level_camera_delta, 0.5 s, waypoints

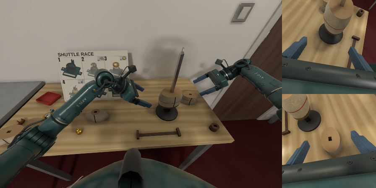R 334 372 469, -77 64 5, 7 1 100, 105. L 19 345 362, 74 64 20, 26 0 -96, 105. Base. Head -4 42. Camera 488, 0 67 74, 100 0 0

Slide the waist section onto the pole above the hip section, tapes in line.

R469573500500501500500 L500500500500500500500 B500500500
